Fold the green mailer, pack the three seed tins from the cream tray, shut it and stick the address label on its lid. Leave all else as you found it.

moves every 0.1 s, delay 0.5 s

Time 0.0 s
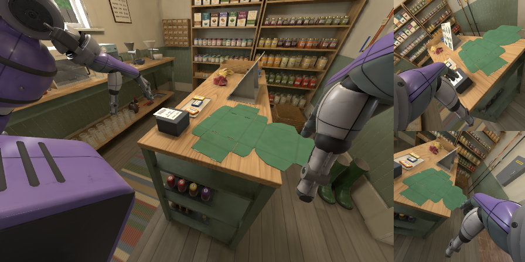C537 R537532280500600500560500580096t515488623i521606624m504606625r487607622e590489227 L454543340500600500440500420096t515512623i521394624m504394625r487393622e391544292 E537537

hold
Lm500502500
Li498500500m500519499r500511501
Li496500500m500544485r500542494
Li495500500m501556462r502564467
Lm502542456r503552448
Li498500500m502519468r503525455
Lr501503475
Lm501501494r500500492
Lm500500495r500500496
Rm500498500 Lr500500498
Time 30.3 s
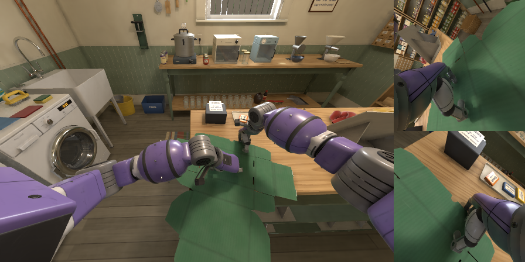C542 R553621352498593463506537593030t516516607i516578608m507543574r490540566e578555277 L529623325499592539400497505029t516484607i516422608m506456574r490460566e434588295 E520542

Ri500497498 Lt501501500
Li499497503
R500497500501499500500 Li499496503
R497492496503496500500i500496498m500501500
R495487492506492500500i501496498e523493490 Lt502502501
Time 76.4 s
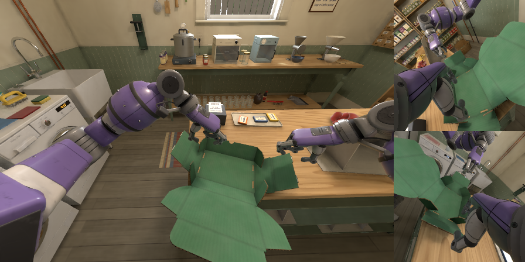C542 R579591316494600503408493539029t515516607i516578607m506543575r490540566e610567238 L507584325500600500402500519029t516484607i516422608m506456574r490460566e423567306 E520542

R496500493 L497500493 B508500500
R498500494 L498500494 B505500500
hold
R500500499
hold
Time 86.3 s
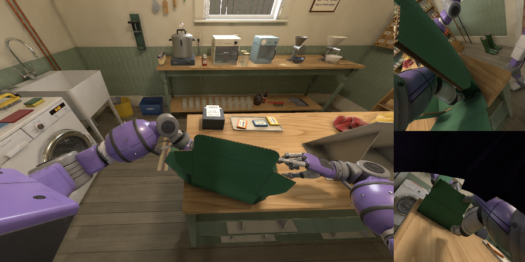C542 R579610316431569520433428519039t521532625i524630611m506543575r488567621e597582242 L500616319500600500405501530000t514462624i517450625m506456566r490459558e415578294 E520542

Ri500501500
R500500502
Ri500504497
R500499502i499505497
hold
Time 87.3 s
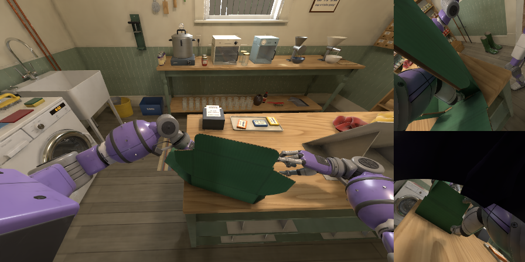C542 R578609317431569519433428518038t521532625i523627613m506543575r488567621e596581244 L500617320500600501405500530000t514462624i517450625m506455563r490457556e415578294 E520542

R493507521508499499500i501495504
R491509518507499499500i500495504
R488512514506499498500i499495504
R486514512506499498500i498496503
R485515511505499499500i497498502
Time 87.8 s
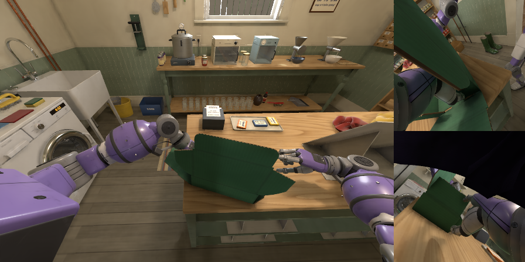C542 R577610321431568523433427514039t521532625i524629611m506543575r488567621e595580248 L500617320500600501405500530000t514462624i517450625m506455563r490457556e415578294 E520542

R482513511503499499500i497498501
R480510511501500498500i497500500
R483507505498501498500i499497502
R489502496494502499500i503495503
R492499490492502500500i508494504r499502501e510525466
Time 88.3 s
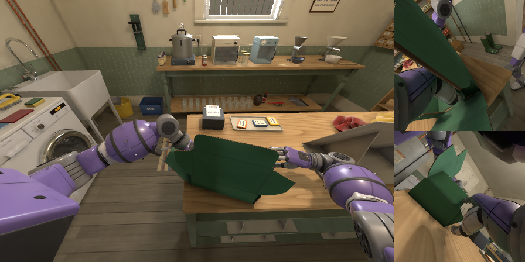C542 R570616330430564531433426501039t521532625i524628612m506543575r488567621e586573263 L500617320500600501405500530000t514462624i517450625m506455563r490457556e415578294 E520542

R491498488491502500500i508493505r499505502e510519470
R491498486491502500500i508493505r499507503
R490498486492501501500i508495504r500509503
R491499490494500500500i506495503r500511503
R494500496i502498502r501512502
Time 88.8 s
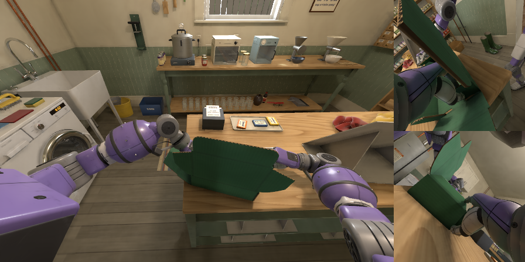C542 R563617329430566529433426507038t521532625i520627612m506543575r488565620e586582255 L500617320500600501405500530000t514462624i517450625m506455563r490457556e415578294 E520542

R497501498499499500500i496500500r502511501
Ri491502499r502510501
Ri492505496r502508500
R499500500i492505496r502507500
R503499501500498499500i493505496r501505500
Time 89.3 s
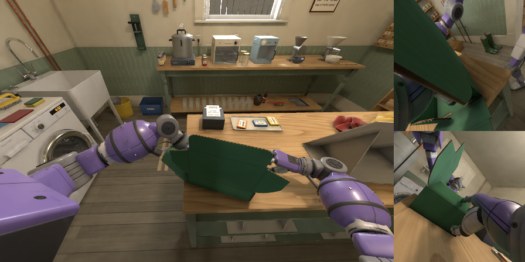C542 R561615324430568523435427518037t521532625i529624615m506543575r487568622e589587245 L500617320500600500405500530000t512462624i517451625m506455563r490457556e415578294 E520542

R507498501i497505496r500502501 L499509500
R509499501i503505497r499498501
R511499501500499499500i509503498r499494500
R510499501i509500501
R507500501i504496504
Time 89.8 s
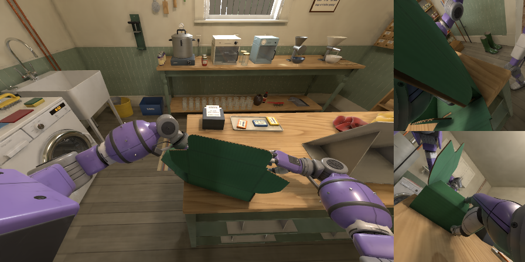C542 R561615323430567523435426518039t521532625i520629612m506543575r489571621e589587244 L500617320500600501405500530000t512462624i517451624m506455563r490457556e415578293 E520542

Ri499494505
R501500501
hold
hold
hold
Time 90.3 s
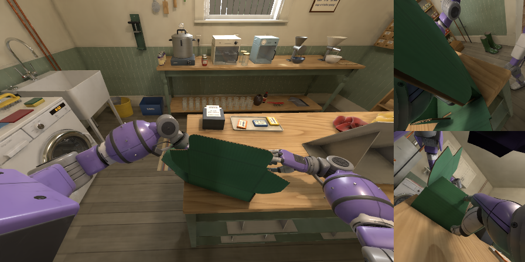C542 R566614324430568522434427516040t521532625i526631609m506543575r488568622e590584248 L500617320500600501405500530000t512462624i517451624m506455563r490457556e415578294 E520542

hold
hold
R501502501
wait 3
L497509501
L495509503
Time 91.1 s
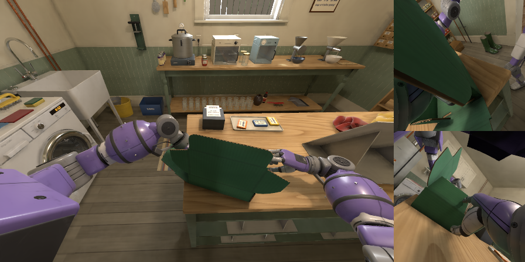C542 R567614324430568522434427516038t521532625i524627613m506543575r488568622e591584248 L500617320500600501405500530000t512462624i517451624m506455563r490457556e415578294 E520542

L494509504
L493508505
L493508505
L494508505
hold
hold
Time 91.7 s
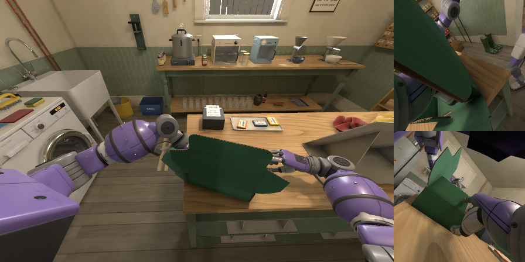C542 R567615324430568522434427516038t521532625i524627613m506543575r488568622e590584248 L500617320500600501405500530000t513462624i517451625m506455563r490457556e415578293 E520542

hold
R498502507503499500500
R496504513506498500500 Lt502479492
R492506513505498500500i499500500
R488508511503498500500i498502499
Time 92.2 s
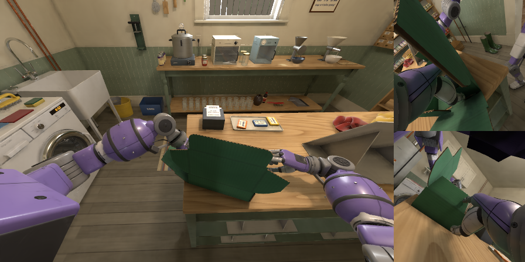C542 R567615324430568522434427516038t521532625i524627613m506543575r488568622e590584248 L497617322500600500405500530000t514462624i517451625m506455563r490457556e414577293 E520542

R485508508502499500500i497503498 L498508501
R484506506i499505496
R487503501498501499500i502505496
R492500497496501498500i504501500
R494499494496501499500i506498502r499503500
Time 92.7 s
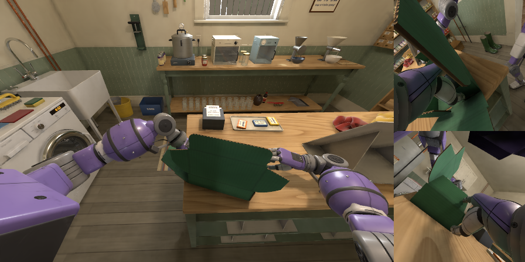C542 R565616327429566525434426510038t521532625i525627613m506543575r488568622e588581254 L497617322500600500405500530000t514462624i517451625m506455563r490457556e414577293 E520542

R493498493496502499500r499506501
R493497493496502499500i504498502r499508501
R493498493496501499500r500511502
R494499495r501513502
Ri503498501r503512502
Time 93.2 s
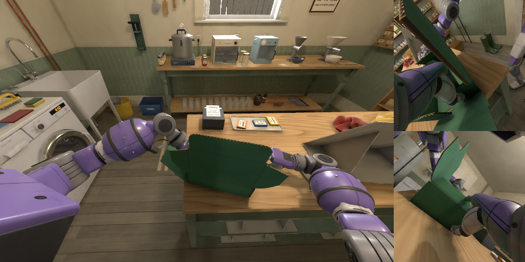C542 R559617329429566525434425511042t521532625i522634607m506543575r488565621e585584253 L497617322500600500405500530000t514462624i517451625m506455563r490457556e414577293 E520542

Ri504498501
Rr503510502
Rr502509502
Ri502500500r500508502
Rr498508502
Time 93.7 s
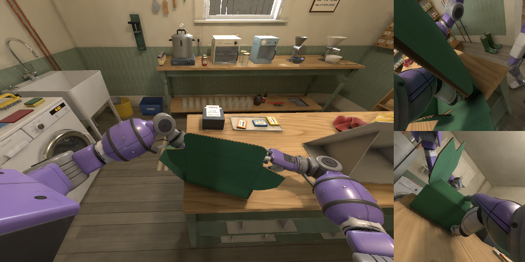C542 R558615325430568523435427519041t521532625i526634608m506543575r487567621e587588246 L497617322500600500405500530000t513463624i517451624m506455563r490457556e413577293 E520542

Rr496507502
Ri503500500r496506502
Ri503499500r496503502
Ri503499500r499499501
Ri503499501r502496500
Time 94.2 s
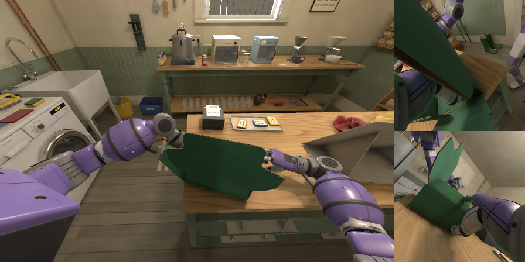C542 R558615325430568523435426519041t521532625i528632609m506543575r489568621e587588245 L497617322500600500405500530000t513463624i517452624m506455563r490457556e413577293 E520542

Ri504499501r504494498
R499502501r504494497
Ri503498501r503496497
Ri503498501r503497498
Ri503498501r502500499
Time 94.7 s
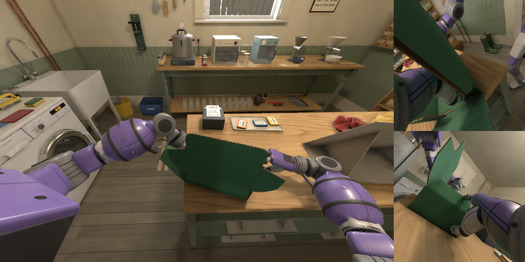C542 R557615325430568523435426518041t521532625i530632608m506543575r484571623e587589245 L497617322500600500405500530000t513463624i517452624m506455563r490457556e414577293 E520542

Ri503498501r500503501
R501502500i503498501r498506502
R508500500i503498501r496506503
R515499502502500499500i503498501r496505502
R516500509504499499500i503498501r496502502
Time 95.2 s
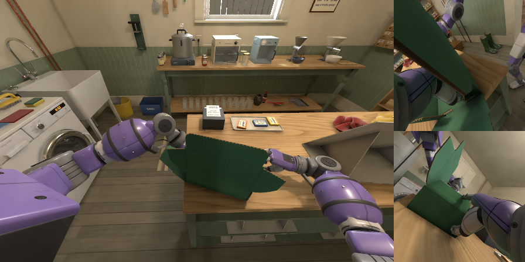C542 R557615325430568523435426518041t521532625i535632608m506543575r489565620e587588246 L497617322500600500405500530000t513463624i517452624m506455563r490457556e414577293 E520542

R513502514506498498500i503499500r500498500
R508506517509497498500i503499500r502497499
R503508515509497498500i502499500
R500505510506498499500i502498501r502498499
R500503504i502497502
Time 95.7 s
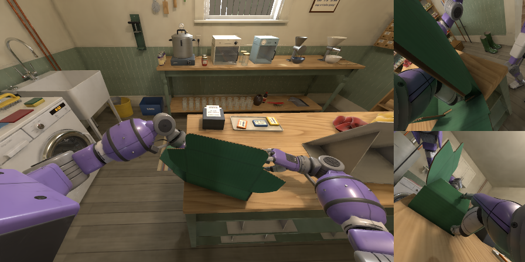C542 R561615325430568523434427517041t521532625i539632608m506543575r486571623e588587247 L497617322500600500405500530000t513463624i517452624m506455563r490457556e414577293 E520542

Ri502497502
Ri503497501
R499502502i503497501
R495505504501501499500i503497501
R490506506502501499500
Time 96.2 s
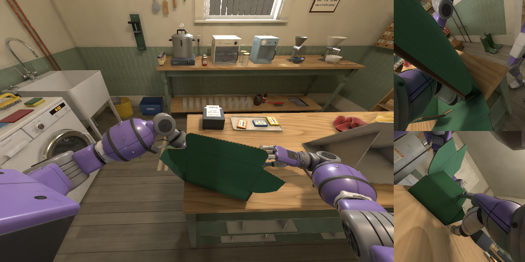C542 R564617332430565529433426503041t521532625i544632606m506543575r487568622e584576262 L497617322500600500405500530000t513463624i517452624m506455563r490457556e414577293 E520542

R487505506i502497502
R486504505500500499500
R489502499497501499500
R491499492494502499500r499501500
R492498489493503500500r499502500e509520469
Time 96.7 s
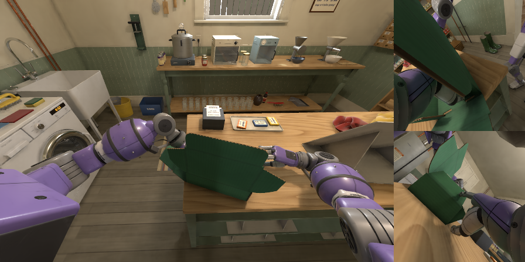C542 R563618333430565530433426503041t521532625i547632604m506543575r488568622e584576262 L497617322500600500405500530000t513463624i517452624m506455563r490457556e414577293 E520542

R493497488492503500500
R493497487493502500500
R494497488494501501500i502498501r501501500
R496498493496501501500r502500501
Ri503498500r503499501
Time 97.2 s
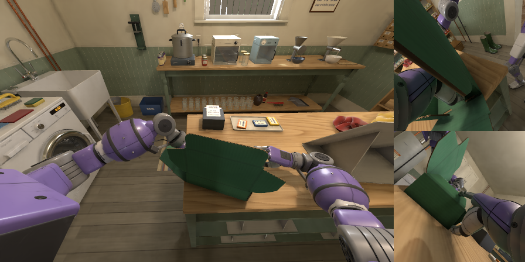C542 R558617331430566528433426509041t521532625i548632604m506543575r487568622e584583256 L497617322500600500405500530000t513463624i517452624m506455563r490457556e414577293 E520542

Ri503498500
Ri503498500r501499500
Ri490499505r500499499
Ri490499505r498499499
Rr497500498
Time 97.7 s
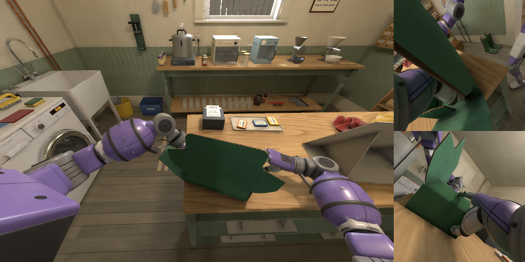C542 R556616325430568523435427519040t521532625i550630605m506543575r488568622e587589245 L497617322500600500405500530000t513463624i517452624m506455563r490457556e414577293 E520542

Ri496497503r497501499
Rr498502499
Rr500502501
Rr502502502
Rr504500502
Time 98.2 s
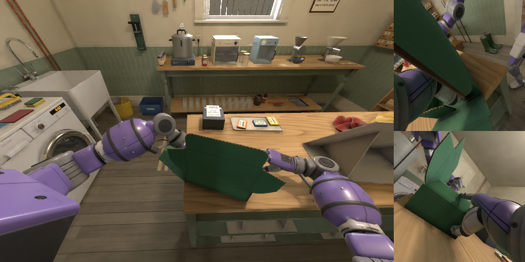C542 R556615325430568523435426519040t521532625i545631607m506543575r488567621e587589245 L497617322500600500405500530000t513463624i517452624m506455563r490457556e414577293 E520542

Rr504498502
Rr504497501
Rr502497500
Rr499497498
Rr496500498
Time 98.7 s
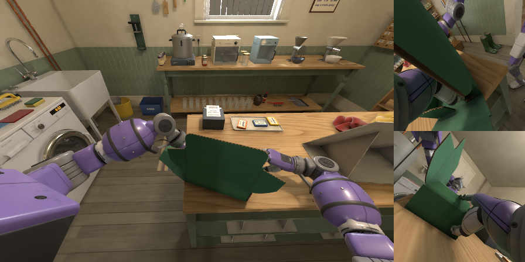C542 R555615325430567523435426518039t521532625i543628610m506543575r486569622e587589245 L497617322500600500405500530000t513463624i517452624m506455563r490457556e414577293 E520542

R499502501499500498500r496503498
R497500501497501495500r496504498
R495497502495502492500r497504499
R495497502495502490500r499502500
R496498502496501490500r502499501
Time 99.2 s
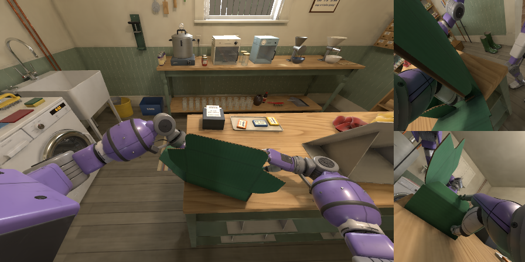C542 R555615325430567523435426518039t521532625i543628610m506543575r489566622e587589245 L497617322500600500405500530000t513463624i517452624m506455563r490457556e414577293 E520542

R496499503496500489500t500501499r503497501
R496499503496500489500t500501500r504495501
R496500502496500489500r504494501
R496500502496500489500t499502500r504494501
R496500502496500489500t499502499r502496501
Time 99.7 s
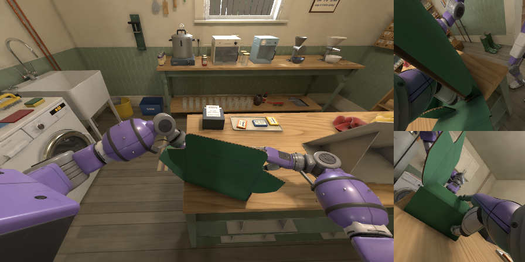C542 R554614325438576520428435524038t521531625i542626611m506543574r484571620e589589243 L497617322500600500405500530000t513463624i517452624m506455563r490457556e414577293 E520542

R496500502496500489500t497500499i500503498r500500501
R496501501496500489500t497499499r497504499
R496500501497500489500r496506499
R496500502496499489500i500499500r496505499
R497500502496499489500m500501501r496505498
